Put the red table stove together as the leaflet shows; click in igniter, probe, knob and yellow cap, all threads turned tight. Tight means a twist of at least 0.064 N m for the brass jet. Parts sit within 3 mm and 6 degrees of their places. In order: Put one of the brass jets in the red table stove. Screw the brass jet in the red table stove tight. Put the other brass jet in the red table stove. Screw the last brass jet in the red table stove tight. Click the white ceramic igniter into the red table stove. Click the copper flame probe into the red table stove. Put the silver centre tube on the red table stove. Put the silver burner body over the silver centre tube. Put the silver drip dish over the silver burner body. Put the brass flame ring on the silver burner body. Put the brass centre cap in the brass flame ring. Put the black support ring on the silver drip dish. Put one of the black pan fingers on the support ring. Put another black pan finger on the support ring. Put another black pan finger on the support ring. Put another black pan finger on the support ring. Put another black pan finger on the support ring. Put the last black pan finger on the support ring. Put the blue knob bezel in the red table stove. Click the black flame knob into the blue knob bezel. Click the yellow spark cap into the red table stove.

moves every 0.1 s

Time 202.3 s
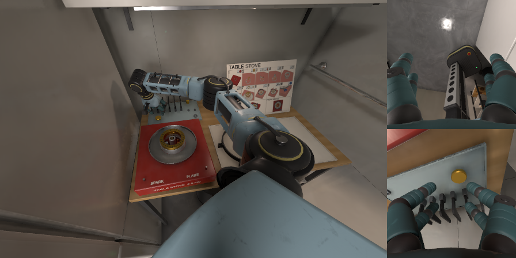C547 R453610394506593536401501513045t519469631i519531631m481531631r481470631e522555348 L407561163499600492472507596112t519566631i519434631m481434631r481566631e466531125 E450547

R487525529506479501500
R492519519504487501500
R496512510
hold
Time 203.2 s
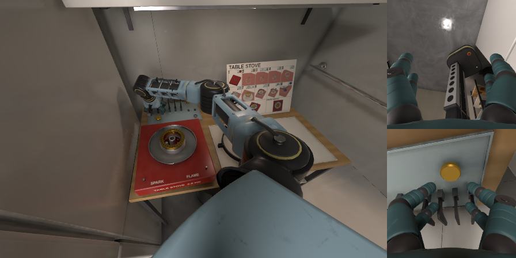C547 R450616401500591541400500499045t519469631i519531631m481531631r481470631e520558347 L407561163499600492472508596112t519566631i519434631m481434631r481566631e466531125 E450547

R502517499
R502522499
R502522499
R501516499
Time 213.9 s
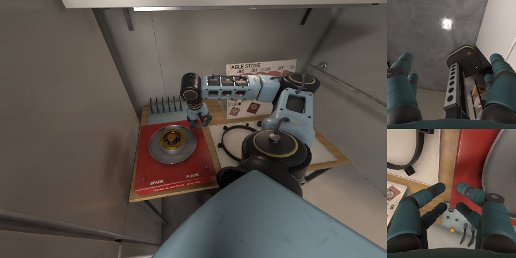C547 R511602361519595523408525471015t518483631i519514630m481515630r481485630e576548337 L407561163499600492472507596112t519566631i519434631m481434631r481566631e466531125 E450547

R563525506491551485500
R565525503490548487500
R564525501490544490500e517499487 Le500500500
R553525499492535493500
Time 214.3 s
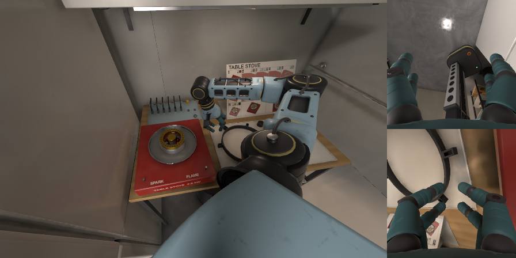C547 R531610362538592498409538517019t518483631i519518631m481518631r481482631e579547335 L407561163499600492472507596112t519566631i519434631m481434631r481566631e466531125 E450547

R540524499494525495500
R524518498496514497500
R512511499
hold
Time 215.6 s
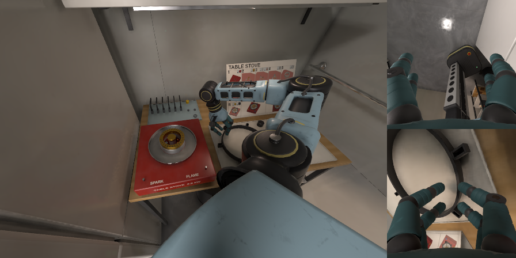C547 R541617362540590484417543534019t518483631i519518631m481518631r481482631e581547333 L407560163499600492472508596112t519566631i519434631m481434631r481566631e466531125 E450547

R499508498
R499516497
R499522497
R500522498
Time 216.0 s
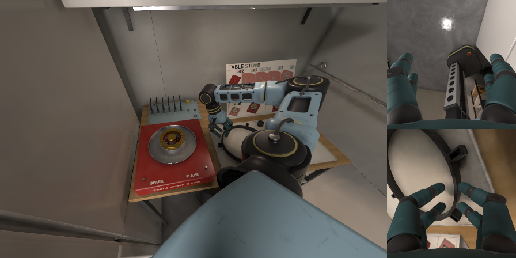C547 R540620361540590484417544534019t518483631i519518631m481518631r481482631e581548334 L407560163499600492472507596112t519566631i519434631m481434631r481566631e466531125 E450547

R500516499
hold
hold
Rt500505500i500495500m500495500r500505500
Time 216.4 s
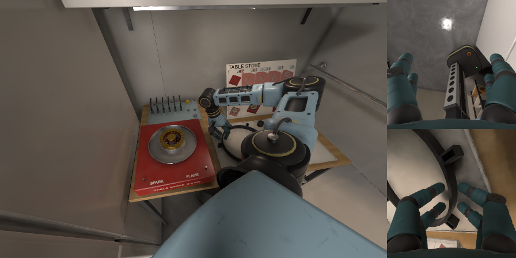C547 R540624361540590484417543534018t518483631i519517631m481518631r481482631e580548334 L407560163499600492472507596112t519566631i519434631m481434631r481566631e466531125 E450547

Rm500496500
Rt500505500m500496500
Rt500505500i500495500m500495500r500505500
Rt500505500i500495500r500505500
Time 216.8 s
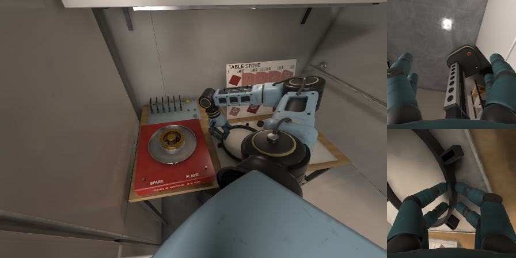C547 R540625361540590484417543534009t518488631i519513631m481514631r481487631e580548334 L407560163499600492472508596112t519566631i519434631m481434631r481566631e466531125 E450547

Rt500505500i500495500m500496500r500505500
Rt501500500i500499500m500495500r500505500
Rt500507497i500489496m500490496r500510496
Rt500522487i500468479m500469480r500531480
Rt500533475i500455459m500456460r500544459
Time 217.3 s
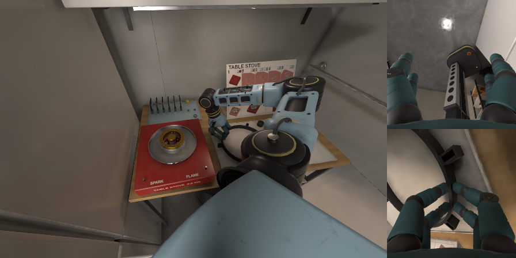C547 R540625361540590484416543534000t518492631i519508630m481508630r481492631e580548334 L407560163499600492472508596112t519566631i519434631m481434631r481566631e466531125 E450547

Rt500536472i500454453m500455454r500546452
Rm500456456
Ri500456456
Rt501534473m500457458
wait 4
R500497499
hold
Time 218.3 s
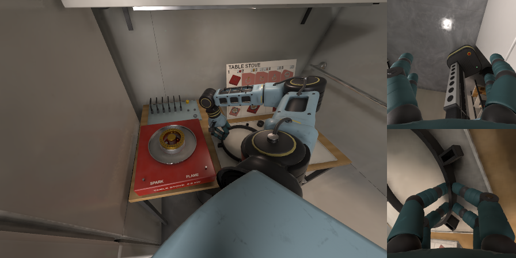C547 R540625361539590484416543534000t518492630i519507630m481507629r481492631e580548334 L407560163499600492472508596112t519566631i519434631m481434631r481566631e466531125 E450547

hold
hold
hold
R499486499
R498473499
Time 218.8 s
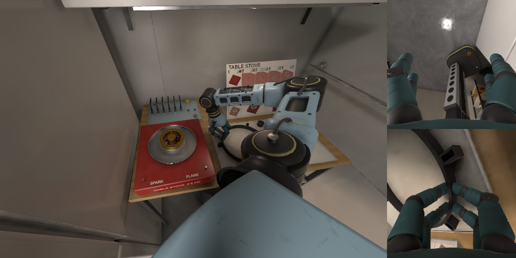C547 R540624361539591484416542534000t518492630i519507630m481507629r481492631e580548333 L407560163499600492472508596112t519566631i519434631m481434631r481566631e466531125 E450547

R492460499500503499500
R485454500499506498500
R476452500499509498500
R469455501499512498500r500546451
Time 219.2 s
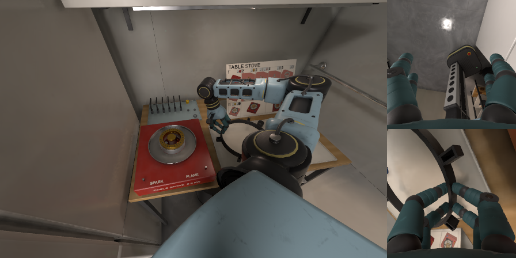C547 R536611361538591482418542538000t518492630i519507630m481507629r481492631e580547334 L407560163499600492472508596112t519566631i519434631m481434631r481566631e466531125 E450547

R465460501499514498500
R462465501499516498500
R461470500498518498500e469500520 Le500501500
R460473500499519498500e468495519
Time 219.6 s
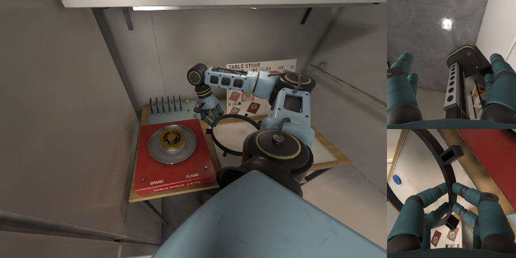C547 R525600362536590476425543550000t518492630i519507630m481507629r481492631e573548339 L407560163499600492472508596112t519566631i519434631m481434631r481566631e466531125 E450547

R460476500499520498500e468490517 Le500498501
R460478499499520498500e468489515
R461481499499521498500
R461482498499521498500
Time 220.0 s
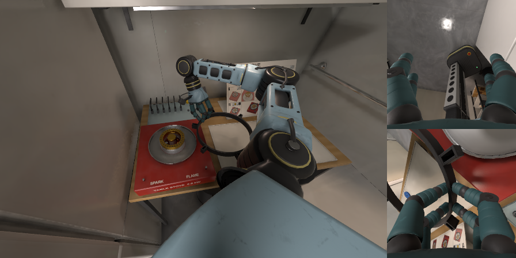C547 R514594362531590469436544563000t518492630i519507630m481507629r481492631e563546344 L407560163499600492472508596112t519566631i519434631m481434631r481566631e466531125 E450547

R461485499498521498500
R461487499498520499500
R460490501498520499500
R460492503498520499500
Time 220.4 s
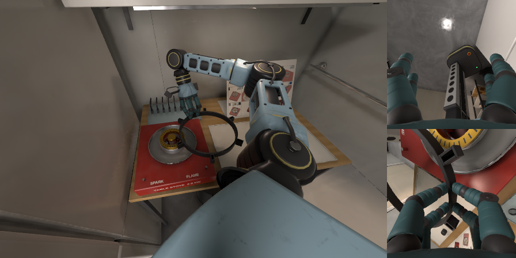C547 R500589362524589461455546576000t518492630i519507630m481507629r481492631e554544347 L407560163499600492472508596112t519566631i519434631m481434631r481566631e466531125 E450547

R459496505498519499500t500535472i500456457m500457459r500546450
R458499507499519500500
R458503509499517500500
R458507510499516500500
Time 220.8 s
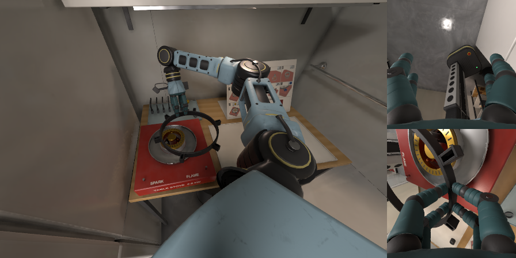C547 R487589364515588456471547584000t518492630i519507630m481507629r481492631e544544349 L407560163499600492472508596112t519566631i519434631m481434631r481566631e466531125 E450547

R461514510499514500500e462503502
R466521509499511500500e466505500
R476528506499507500500e474506499
R486530503
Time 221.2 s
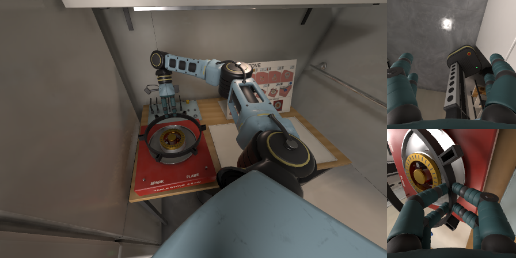C547 R476595367510588454483547586000t518492630i519507630m481507629r481492631e534545349 L407561163499600492472508596112t519566631i519434631m481434631r481566631e467531125 E450547

R495523501
hold
hold
hold
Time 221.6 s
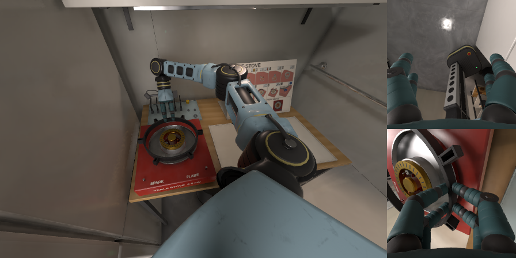C547 R474601367509588454483547587000t518492630i519507630m481507629r481492631e532547349 L407560163499600492472508596112t519566631i519434631m481434631r481566631e467531125 E450547

hold
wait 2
R501499499498501500500
R502499499i500456458m500457460r500546449
hold
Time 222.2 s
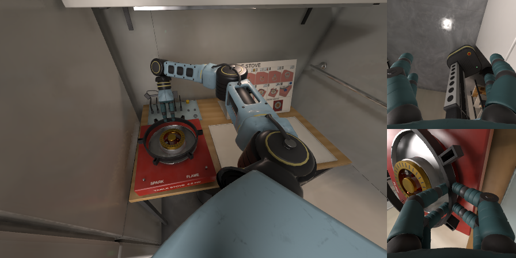C547 R474601367509588453484547587000t518492630i519507630m481507629r481492631e532547349 L407560163499600492472508596112t519566631i519434631m481434631r481566631e467531125 E450547

hold
hold
R502502498501499500500
R502505497503499501500
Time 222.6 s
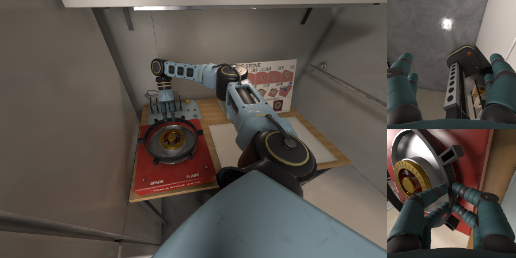C547 R474601367508588453484548586000t518492630i519507630m481507629r481492631e532547349 L407560163499600492472508596112t519566631i519434631m481434631r481566631e467531125 E450547

R503508497503500501500
R502509497
R502508498
R501507498
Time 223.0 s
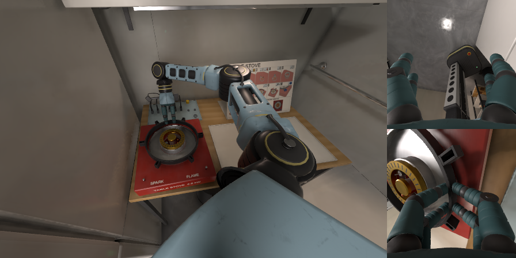C547 R475604367508590457483544588000t518492630i519507630m481507629r481492631e535548350 L407560163499600492472508596112t519566631i519434631m481434631r481566631e466531125 E450547

R501506499
R501506499
R501506499
R501506499r500546448
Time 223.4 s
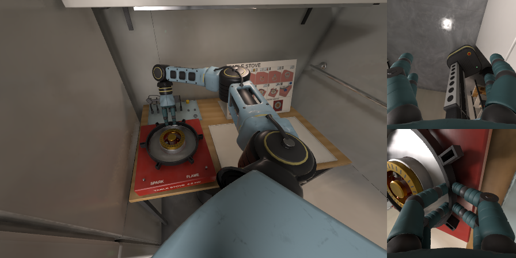C547 R475607367508590457483544588000t518492630i519507630m481507629r481492631e535548350 L407560163499600492472508596112t519566631i519434631m481434631r481566631e467531125 E450547

R501504499
hold
hold
hold
R501500499500500500500t500520488i500473483m500474484r500530478
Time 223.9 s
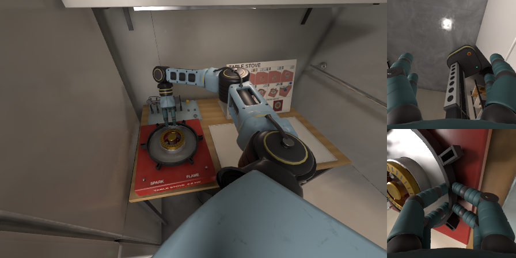C547 R475608367508590457483544588000t518492630i519507630m481507629r481492631e534549350 L407560163499600492472508596112t519566631i519434631m481434631r481566631e467531125 E450547

Rt500499500i500499500m500499500r500499500
Rt500498500i500502500m500502500r500498500
Rt500496500i500504500m500504500r500496500
Rt500494500i500508500m500508500r500493500
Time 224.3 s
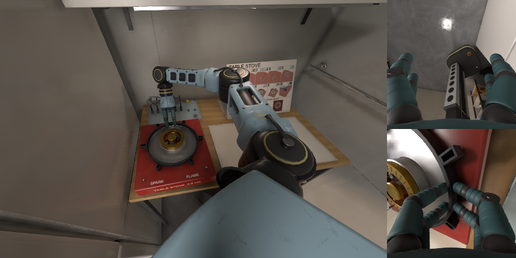C547 R475608367508590457484544588005t518489631i519510630m481510630r481489631e535549350 L407561163499600492472508596112t519566631i519434631m481434631r481566631e467531125 E450547

Rt500493500i500509500m500510500r500492499
Ri500507501m500507501r500494500
Rm500503501r500497500
Ri500501501
hold
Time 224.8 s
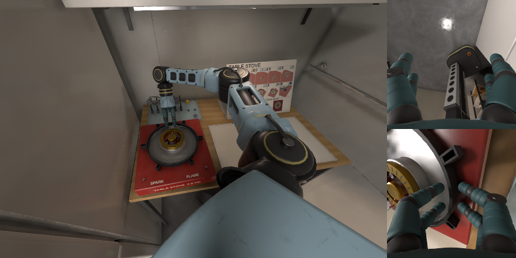C547 R475608367508590457484544588020t518482631i519518631m481518631r481482631e534549350 L407561163499600492472508596112t519566631i519434631m481434631r481566631e466531125 E450547

hold
R502487499502500500500
R505475496504500501500
R516466488509500502500
R531463479514500503500
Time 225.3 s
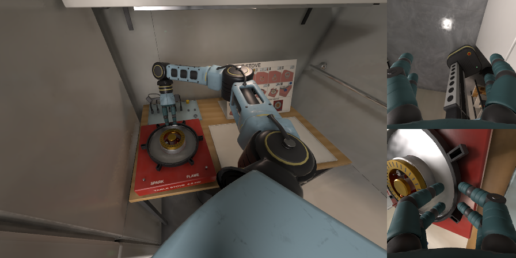C547 R475604366507591459483542589020t518482631i519518631m481518631r481482631e538547349 L407561163499600492472508596112t519566631i519434631m481434631r481566631e467531125 E450547

R545465469520500504500
R553467463523500504500
R555471461524500504500
R552474463522500504500
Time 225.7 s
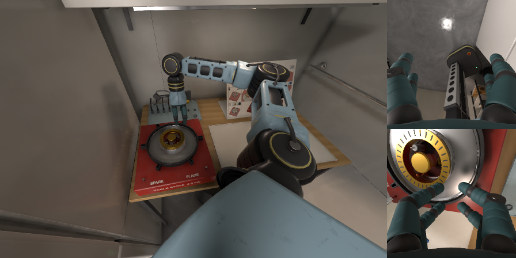C547 R490593357503598482482518597020t518482631i519518631m481518631r481482631e561545345 L407560163499600492472508596112t519566631i519434631m481434631r481566631e466531125 E450547

R545479469518500503500
R536483475513500502500
R524489483
hold
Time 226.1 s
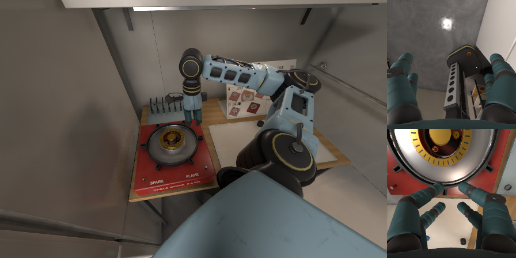C547 R502587349500600499481501598020t518482631i519518631m481518631r481482631e576546337 L407561163499600492472508596112t519566631i519434631m481434631r481566631e466531125 E450547

hold
hold
hold
hold
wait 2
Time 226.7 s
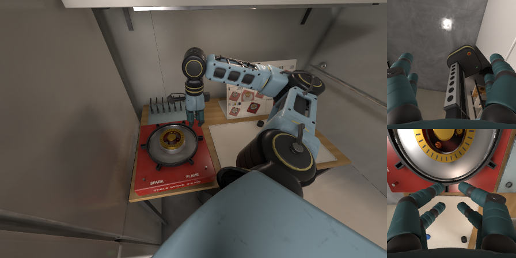C547 R503586348500600500481500598020t518482631i519518631m481518631r481482631e577546336 L407560163499600492472508596112t519566631i519434631m481434631r481566631e466531125 E450547

R500500500
R500500501
hold
hold
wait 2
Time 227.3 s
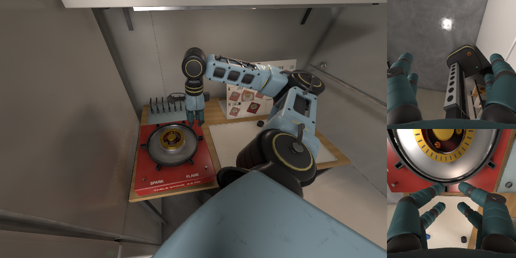C547 R503586348500600500481500598020t518482631i519518631m481518631r481482631e577546337 L407560163499600492472507596112t519566631i519434631m481434631r481566631e466531125 E450547

B498498506
B495494516
B491490529
B487486540
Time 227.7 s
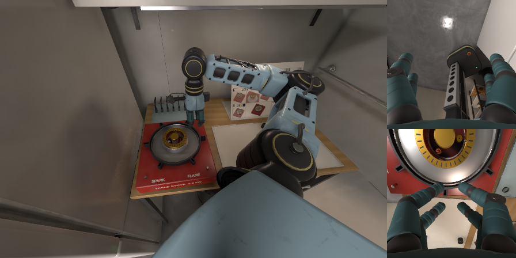C547 R503586348500600500481500598020t518482631i519518631m481518631r481482631e578546335 L407561163499600492472508596112t519566631i519434631m481434631r481566631e464531126 E450547

B484482550
B481478559
B479476567
B478474573
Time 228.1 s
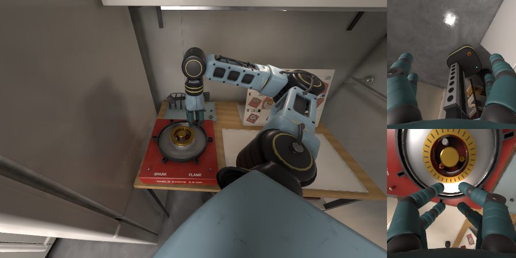C547 R503586348500600500481500598020t518482631i519518631m481518631r481482631e578546335 L407561163499600492472507596112t519566631i519434631m481434631r481566631e462531126 E450547

B477472577
B476470580
B476470580
B477471579
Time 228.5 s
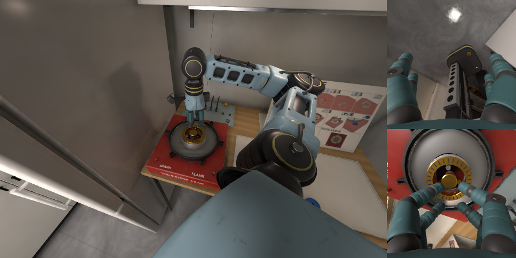C547 R503586348500600500481500598020t518482631i519518631m481518631r481482631e578546335 L407561163499600492472507596112t519566631i519434631m481434631r481566631e461531127 E450547

B477473576
B478475571
B481477563
B483480555
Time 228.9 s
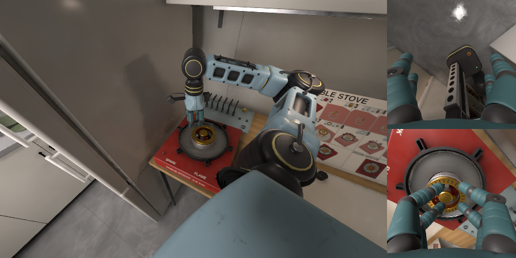C547 R503586348500600500481500598020t518482631i519518631m481518631r481482631e577546336 L407560163499600492472507596112t519566631i519434631m481434631r481566631e462531126 E450547

B486483546
B489487536
B493492524
B496497511
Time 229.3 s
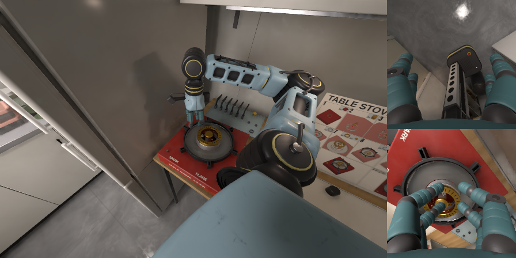C547 R503586348500600500481500598020t518482631i519518631m481518631r481482631e576546336 L407560163499600492472507596112t519566631i519434631m481434631r481566631e465531125 E450547

hold
hold
hold
hold
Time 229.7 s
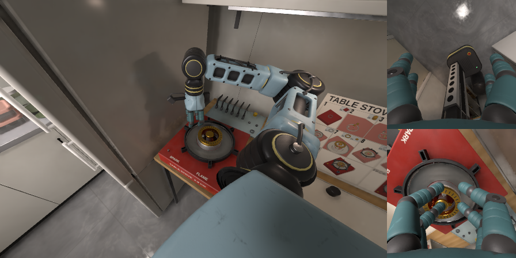C547 R503586348500600500481500598020t518482631i519518631m481518631r481482631e577546337 L407561163499600492472507596112t519566631i519434631m481434631r481566631e466531125 E450547

hold
E495500
E476500
E447501
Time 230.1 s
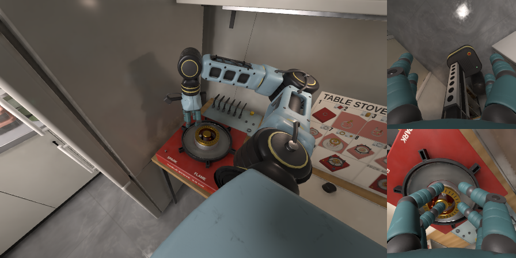C547 R497586348500600500477500597020t518482631i519518631m481518631r481482631e572546340 L411560158499600492468507594112t519566631i519434631m481434631r481566631e471531123 E447547

E420501
E411501
E425501
E453501
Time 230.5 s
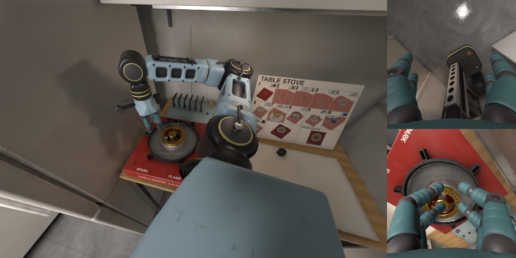C548 R459586340500600500446500584020t518482631i519518631m481518631r481482631e532546357 L441560132502600492438507578112t519566631i519434631m481434631r481566631e509531120 E428548

hold
hold
hold
hold
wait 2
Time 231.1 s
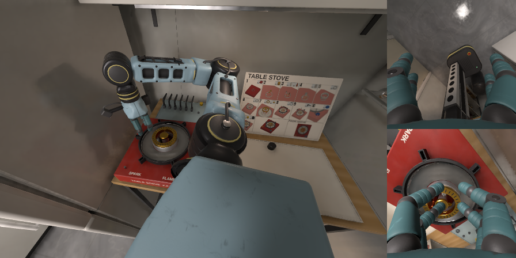C548 R454586338500600500442500581020t518482631i519518631m481518631r481482631e526546359 L446560130502600492435507575112t519566631i519434631m481434631r481566631e515530120 E425548

R505503515500497500500t501502499i500495498m500496499r500504499
R509507532500494500500t501511496i500481492m500483493r500518493
R515511553500490500500t500505498i500491497m500492497r500508497
R521514568500486500500t500514494i500479490m500480490r500521490
